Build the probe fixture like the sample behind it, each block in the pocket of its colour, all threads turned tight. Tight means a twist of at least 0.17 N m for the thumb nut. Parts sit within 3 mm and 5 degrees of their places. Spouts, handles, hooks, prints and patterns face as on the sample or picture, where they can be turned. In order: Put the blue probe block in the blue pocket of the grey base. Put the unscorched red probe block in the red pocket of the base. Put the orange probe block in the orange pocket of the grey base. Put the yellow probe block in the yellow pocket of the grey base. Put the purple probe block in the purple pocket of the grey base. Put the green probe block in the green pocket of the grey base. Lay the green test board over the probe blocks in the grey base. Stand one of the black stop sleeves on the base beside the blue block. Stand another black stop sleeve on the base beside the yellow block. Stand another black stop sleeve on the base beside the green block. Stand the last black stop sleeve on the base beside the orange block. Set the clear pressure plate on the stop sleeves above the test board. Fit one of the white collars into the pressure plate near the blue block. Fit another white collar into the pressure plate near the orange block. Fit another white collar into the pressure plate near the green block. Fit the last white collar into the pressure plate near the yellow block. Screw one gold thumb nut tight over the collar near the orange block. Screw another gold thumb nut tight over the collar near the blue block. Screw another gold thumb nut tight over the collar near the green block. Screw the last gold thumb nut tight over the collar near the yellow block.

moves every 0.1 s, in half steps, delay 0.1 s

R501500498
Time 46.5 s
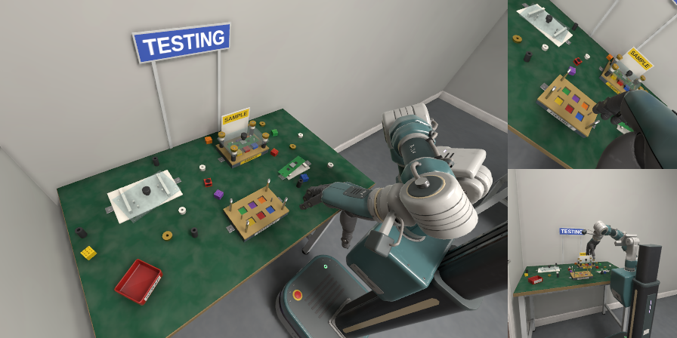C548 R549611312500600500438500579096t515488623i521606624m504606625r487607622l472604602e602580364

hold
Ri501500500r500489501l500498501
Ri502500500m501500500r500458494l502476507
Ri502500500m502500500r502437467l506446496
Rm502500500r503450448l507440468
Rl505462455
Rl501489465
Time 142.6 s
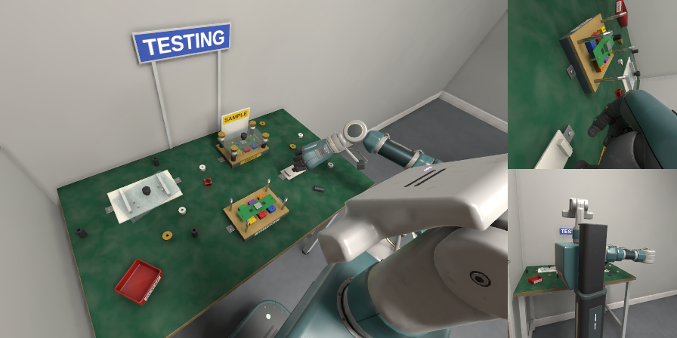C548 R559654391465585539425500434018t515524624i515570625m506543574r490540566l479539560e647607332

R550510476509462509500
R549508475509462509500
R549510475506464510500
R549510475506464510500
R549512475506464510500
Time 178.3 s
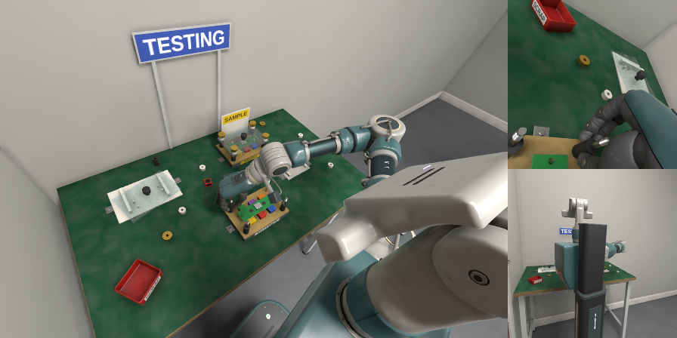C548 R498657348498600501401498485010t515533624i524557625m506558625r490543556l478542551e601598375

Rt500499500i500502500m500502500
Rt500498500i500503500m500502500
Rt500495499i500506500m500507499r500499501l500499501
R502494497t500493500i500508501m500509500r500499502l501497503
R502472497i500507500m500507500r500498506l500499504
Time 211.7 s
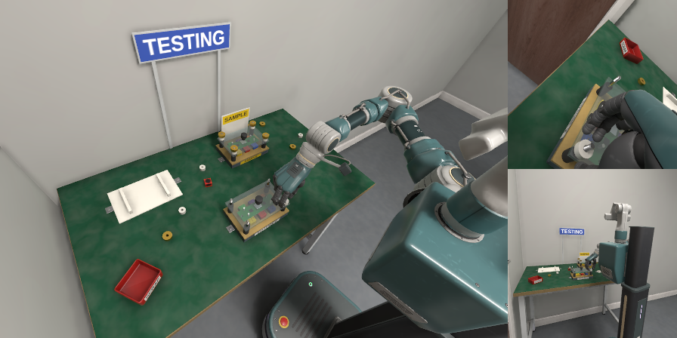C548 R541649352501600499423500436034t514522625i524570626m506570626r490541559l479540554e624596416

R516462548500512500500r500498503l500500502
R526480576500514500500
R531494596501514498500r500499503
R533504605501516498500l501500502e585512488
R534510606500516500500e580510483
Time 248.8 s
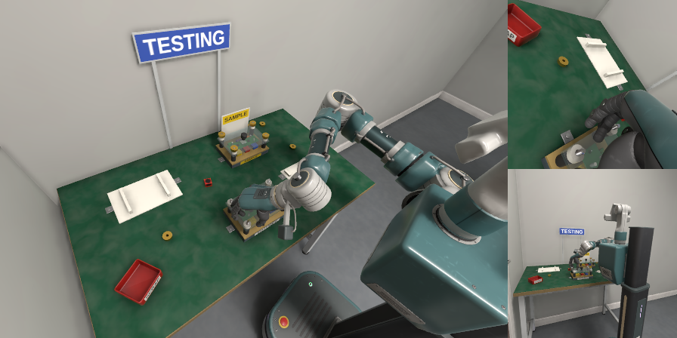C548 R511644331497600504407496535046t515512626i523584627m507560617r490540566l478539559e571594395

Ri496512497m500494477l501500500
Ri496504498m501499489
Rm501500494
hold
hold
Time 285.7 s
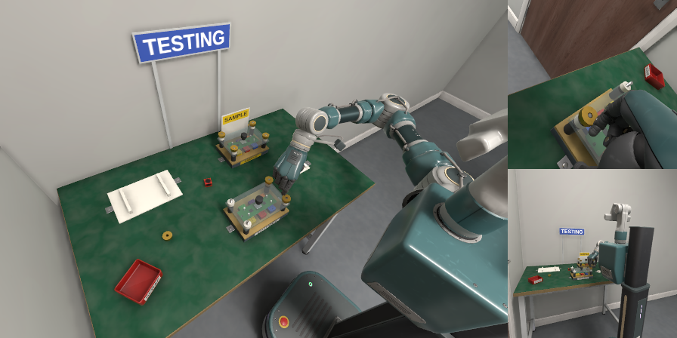C548 R544648362501600499451500413020t515522624i515569625m506544574r490541566l479539559e626603416

R522500448
R502500444i500507501
R484502454i499511502
R468502480i499510501
R464500507i499507501
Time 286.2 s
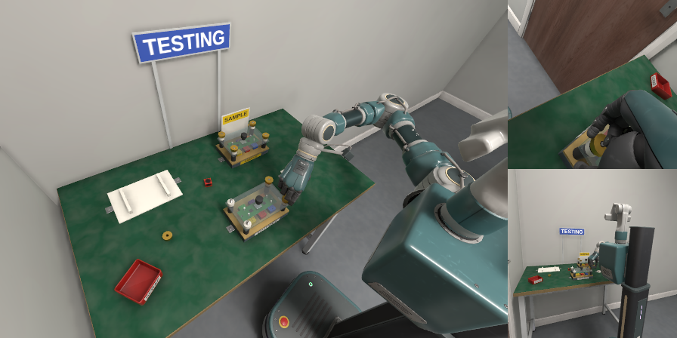C548 R545648352501600499451500413020t515522624i516570625m506544574r490541566l479539559e625603416

R470498529i499502500
R481498542i499498500
R498500545502498501500
R514500536i500495499
R528500511i501495499
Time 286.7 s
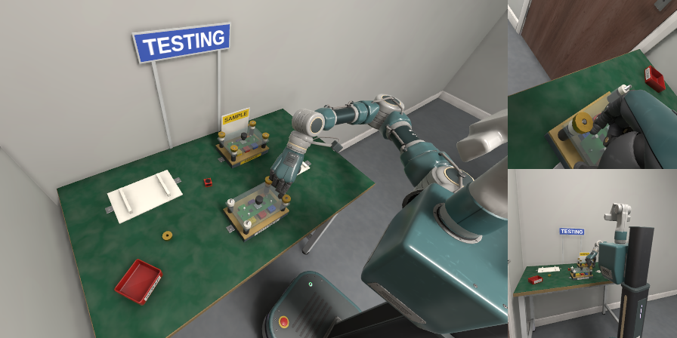C548 R540648361501600499452500412022t515522624i514574626m506544574r490541566l479539559e623604416

R535500487
R532500463i501498500
R523500446
R503500445i500508502
R484502454i499511502
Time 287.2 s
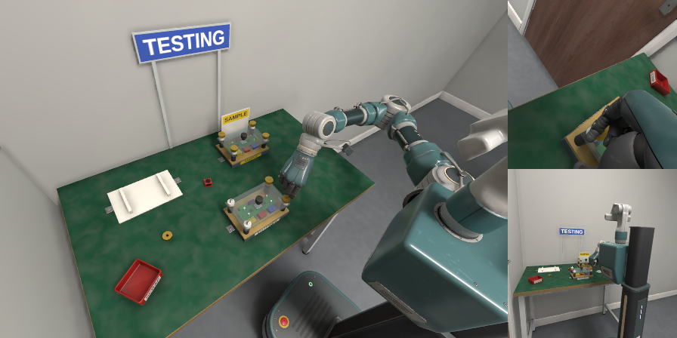C548 R547648358501600500452500412016t515522624i516561623m506544574r490541566l479539559e628604416

R468500480i499511502
R463500500i498508501
R475502500500498500500i499502500
R488504489i500498499
hold
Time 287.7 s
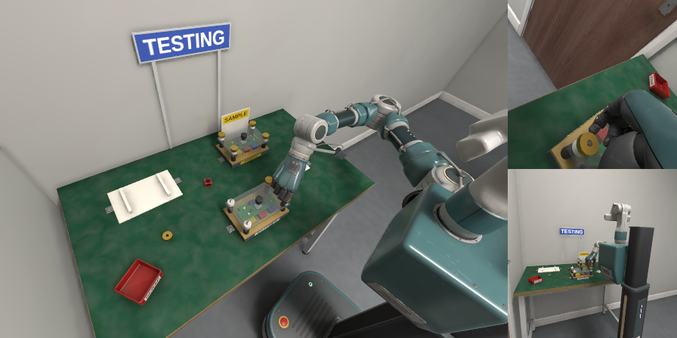C548 R541648353501600500453500412022t515522624i515574626m506544574r490541566l479539559e620605416

Ri500498500e497462501
R500500496
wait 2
R501498498500512500500t500504500i500495500
R501498498500524500500
R501498498500522500500t500504500i500495500
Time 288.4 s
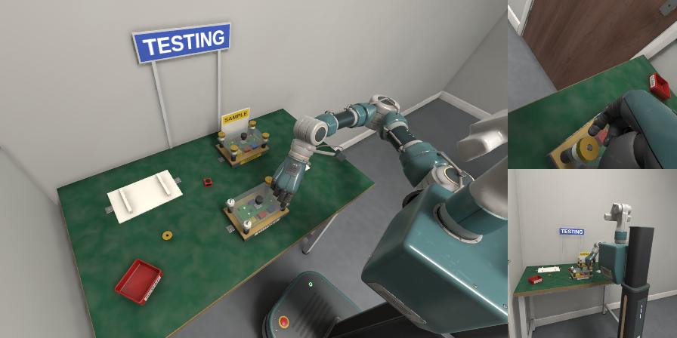C548 R541648352501600500451500413020t516523624i515571625m506544574r490541566l479539559e619605415

R501500498500512500500t499504500i500495500
R499500497500508500500i500495500
R500500496500512500500t500504500i500499500
R499500497500522500500t501507498i501491497
R501500498500532500500t503524492i504476491m500500497r500500498l500500498
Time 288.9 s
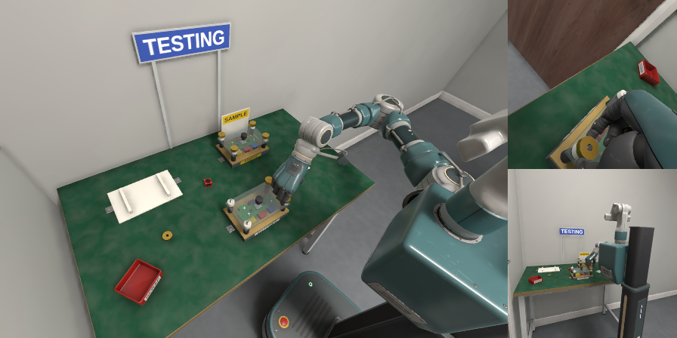C548 R541648352501600499439500421013t515527624i515565626m506544574r490541566l479539559e622604416

R499500497500538500500t505538483i507463481r500500497l501500497
R499500497503542499500t506541480i508460478m500500497e516436500
R499498497503542499500t507541479i508460477m500500497r500500497l501501497
R501498498502542501500i508461478m500500497r500500497
R501500498500542500500t508541479m500500497l500500498
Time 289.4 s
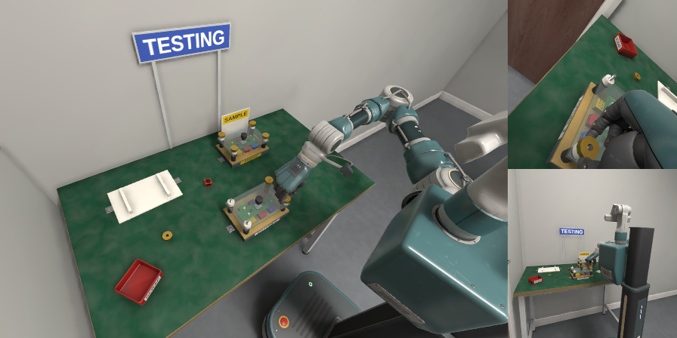C548 R541648352501600500417501444009t513529624i516563625m506544570r490540563l479539556e625595415

R499498497500542500500t509541479m500500497r500500497l500500498
R499498497500542500500
R499498497500542500500m500500497r500501497l500501498
R499500497500542500500
R499500497500542500500m500500497
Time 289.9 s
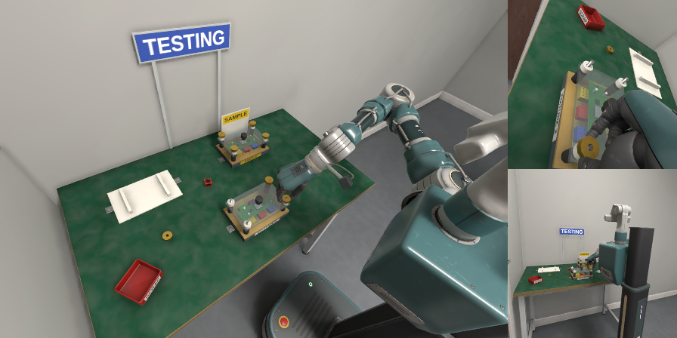C548 R541648352501600499404501474009t513530624i516563625m507544566r490540559l479540553e624594415

R499498497500542500500t510541479m500501498r499501499l500501499
R498498499501542498500
R498498499501542498500
R500498500503540499500t513541479r500501499
R501498498502528501500
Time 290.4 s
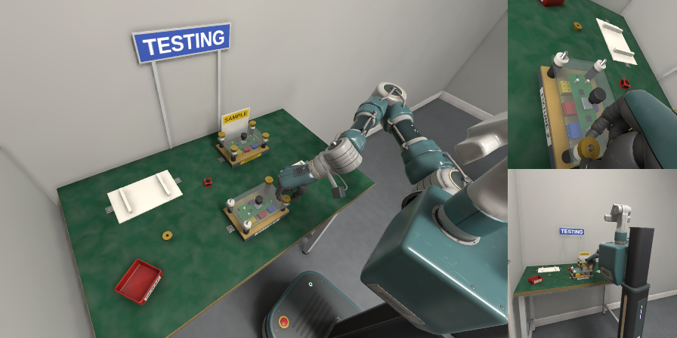C548 R541649352501600499401501512009t510530623i516563625m507545563r490542557l478541551e616594415

hold
hold
hold
R500500500501500498500t508522493i503478492
R500500500501498498500t500499500i500499500e504492500
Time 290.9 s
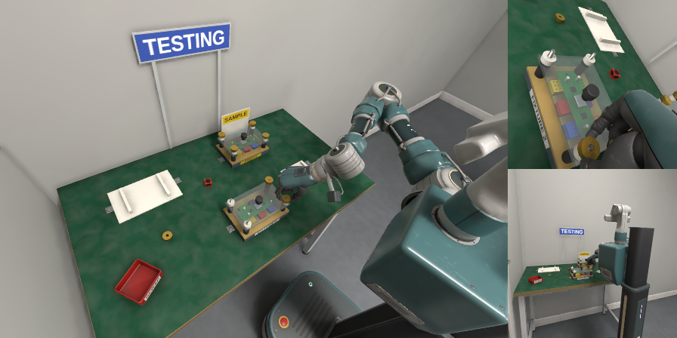C548 R541649352501600500403501524009t510530623i516563625m507545563r490543556l478541551e613594414

Ri500501500
R501500498t500499500i500502500
R501500498t501499500i500502500
R501500498500498500500t500498500i500502500
R499498497500486500500t502493500i499507500m500499504r500499502l500499501
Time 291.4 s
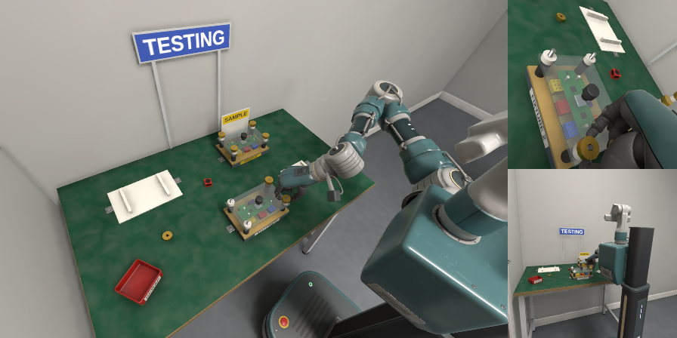C548 R541648352501600500403501523014t510526624i516566626m507545563r490543556l478541551e613593414

R500500496500468500500t503495500m500499506r500498506l501498505
R500500496500442500500t504497500i499504500m500500506
R501500498500420500500i499500500m500500506l500499503
R500498500500412500500i500499500m500500505r500500502l500500502
R499498497498412499500t501501501m500499504r500500502
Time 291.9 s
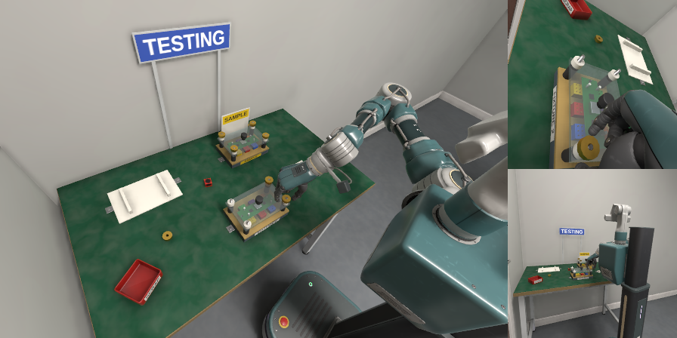C548 R541649352502600500401502487022t514521624i515572626m507544570r490541562l479539556e622594415

R499500497498414499500m500500502r500500502l500500502
R499500497499414502500r500500502
R499500497499428502500r500500502l500500502e481518501
R500500496499450502500
R500500496500474500500l501500501
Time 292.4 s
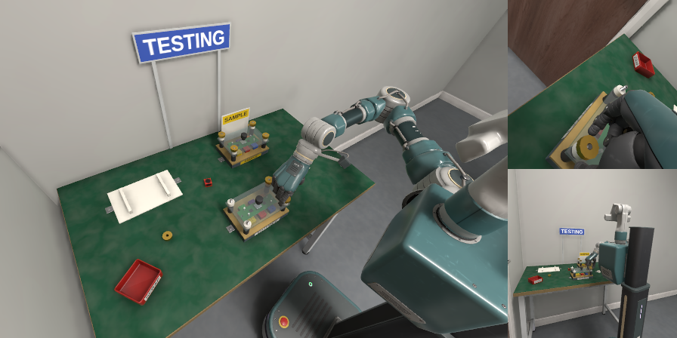C548 R541648352501600500437501422021t515522625i515572626m507544574r490541565l478539559e623597416

R502500497500488500500
hold
hold
hold
R499500497500510500500t500505500i500496500
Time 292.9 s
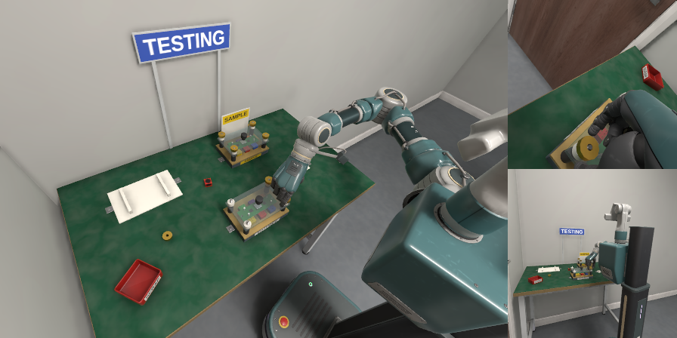C548 R541648352501600499444500417021t515522625i515572626m507544574r490541566l479539559e621598416

R501500498500518500500t500507500i500494500
R501500498500516500500i500494500
Rt500506500i500494500
Rt500501500i500494500
R499500497502502501500t501510497i501491497
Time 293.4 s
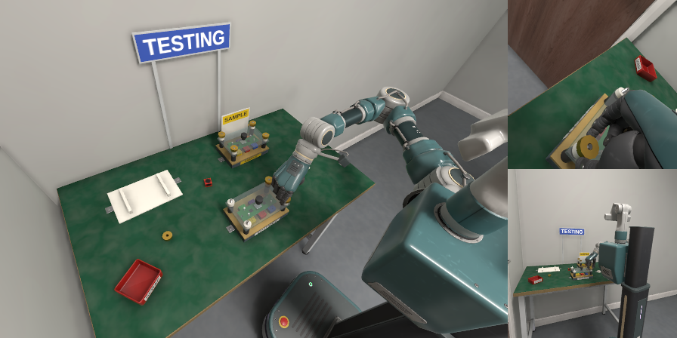C548 R541648352501600499437500423012t515528625i515566626m507544574r490541566l479539559e623597416

Rt503526490i504476490m500500498r500500498l500500498
R501500498501504498500t505541480i507464480m500500497r500500497
R499498497500510500500t506543477i508461478m500500497l501500497
R500498496500516500500i508460478m500500497r500500497
R500498496500522500500m500500497r500500497l501501498e510488499
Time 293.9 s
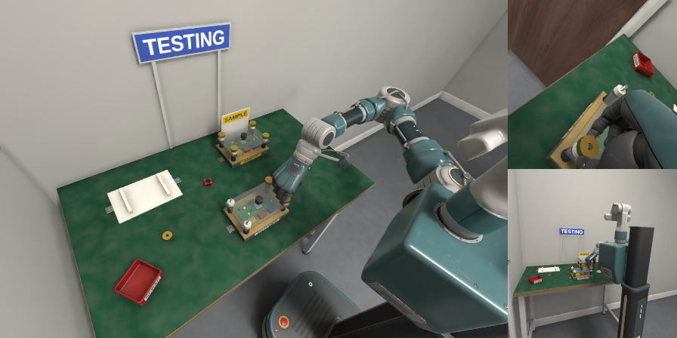C548 R541649352501600500434501425009t515530624i516564625m507544571r490541563l479539557e623597416

R499498497500522500500t507542478m500500497l500500498
R499498497502522501500m500500497r500500497l500500498
R499498497502522501500
R499498497500524500500t510542478m500500497r500501497l500501498
R498498499500524500500
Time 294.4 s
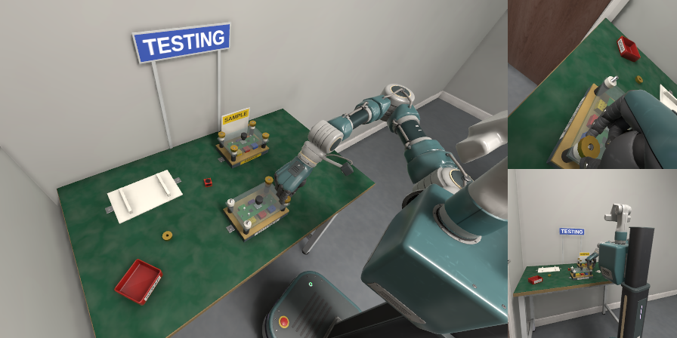C548 R541649352501600500421501438008t511531624i516564625m507544567r490540559l479540554e625595415

R498498499500524500500t512542478m500500497r500501498l500501498
R498498499502522501500
R498498499503518499500
R498498499503512499500t516542478m500501499r499501499l500501499
R497498501500508500500e501492498
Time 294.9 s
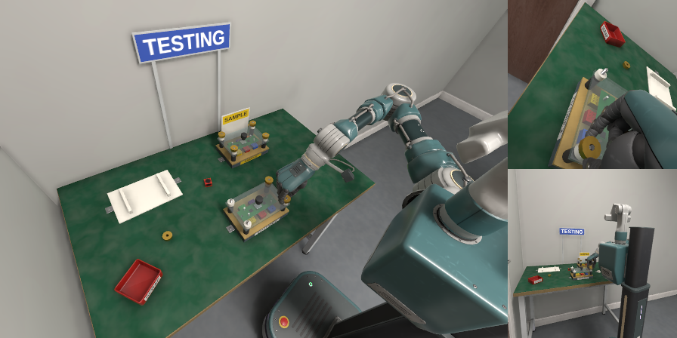C548 R541649352501600500411501455008t507531623i517563625m507544563r490542557l478541551e625594415

R497496501500508500500
R497498501502508501500t518542478i507461478r500501499
R498498499503510499500
R498498499502510501500
R498498499500508500500t518543477
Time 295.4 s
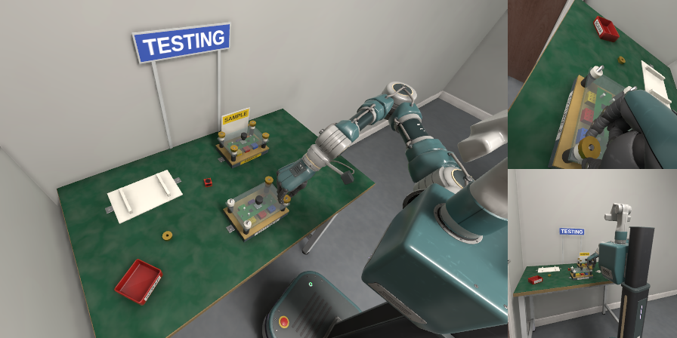C548 R541649352501600499408501461009t508531624i517563625m507545563r490543556l478542551e625593415

R499500497500500500500
R499500497
Rt519543477i507462479
hold
Rt520543476
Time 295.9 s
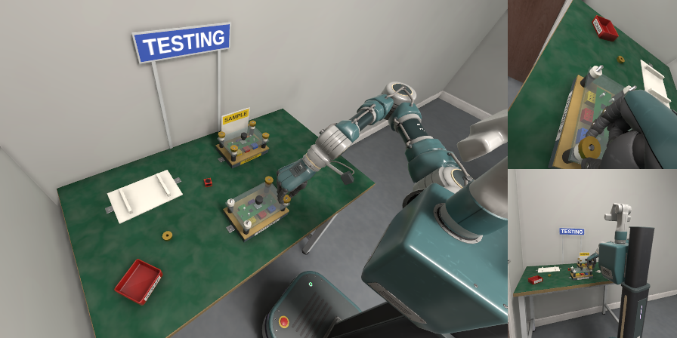C548 R541649352501600499408501461009t509531624i516563625m507545563r490543555l478542551e625593415

Rt518541480i506464482
Rt509519494i502483494
R500500496500500500500t499500500i500501500
Rt499499500
R501500498t500499500i500502500
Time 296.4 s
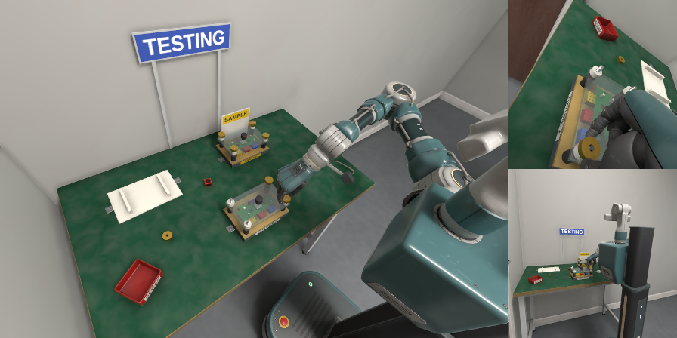C548 R541649352501600499408501461011t509529624i517564625m507545563r490543555l478542551e625593415

Rt501499500i500502500
Rt501497500i500503500
Rt504489500i499511500m500499505r500498504l500498504
Rt505490500i499511500m500499506r500499503l500499503
R499498497t505494500i499506500m500500506r500498507l501498506
R499496497t503499500i499500500m499500506r500499504l501500503
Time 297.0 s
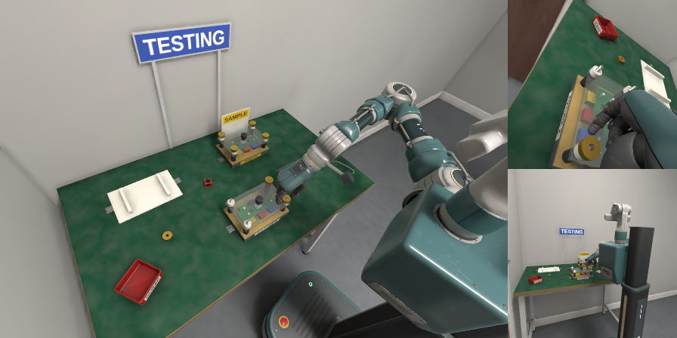C548 R541649352501600499408501461025t511519624i516575625m507544567r490541558l478540553e625593415

R499478497502498501500m499500505l500500503
R499456497504500500500t501501500m500499504r500500502l500500502
R498428503506500501500r500500502
R496408511506502501500m500500501r500500502
R491400532507502504500r500500502l501500501e524452490
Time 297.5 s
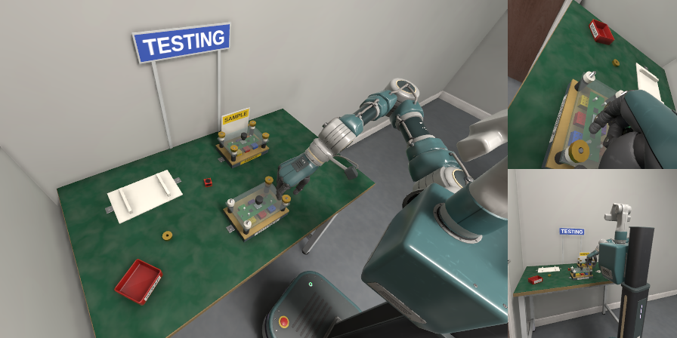C548 R541641352501600501408501461026t515518624i515575625m506543574r490540564l478540558e625589415

R486404549507502504500r500500502
R481418570508502502500
R476436583508502502500l500499501
R474458595510502503500
R472478603510502503500
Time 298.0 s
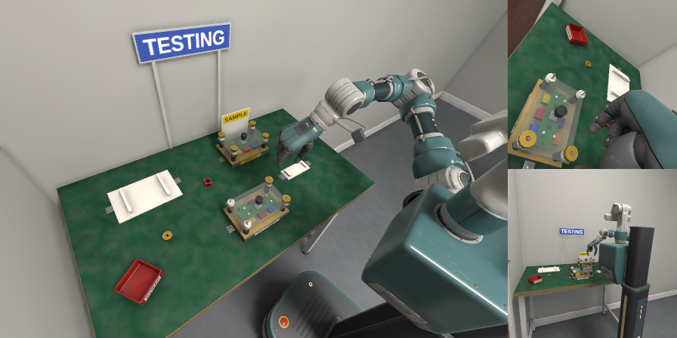C548 R537619367498600507407501462026t515519624i515575625m506544574r490540566l479539559e631581413

R473496606510502503500
R471508605507500504500e505516503
R471512605510500503500
R470512607510502503500
R471514605510502503500
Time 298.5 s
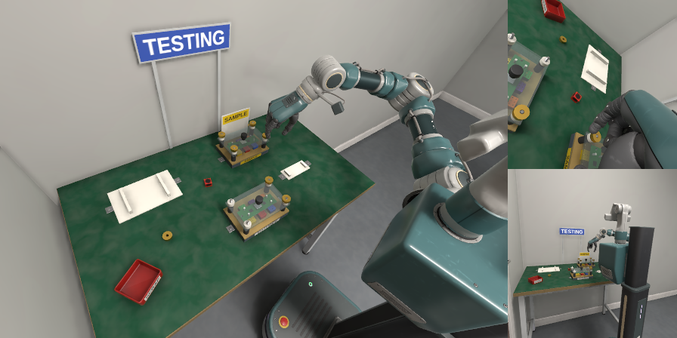C548 R530618394495599514407501463026t515519624i515575625m506544574r490540566l479539560e632584414

R471512605509502505500
R471512605509502505500e480512503
R471510605510502503500e474508501
R471510605510502503500e465506501
R471512605510502503500
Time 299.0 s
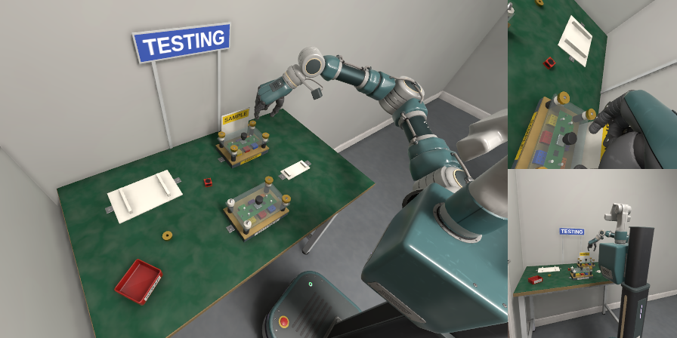C548 R522621422493598521407500464026t515519624i515575625m506544574r490540566l479539560e627588415

R473514606510502503500
R471512605510502503500
R474520600510502503500
R473534593510502503500
R480560576510502503500
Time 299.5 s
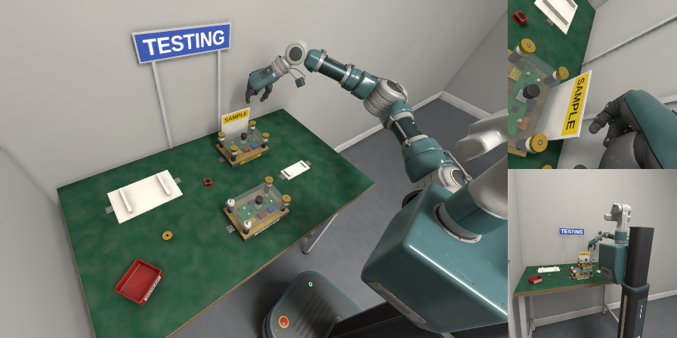C548 R516624447491596527406501465026t515519624i515575625m506544574r490540566l479539560e614591414

R484584557510502503500e466538495
R491602536510502503500
R495608518510502503500
R497608505510502503500
R500602500509502505500
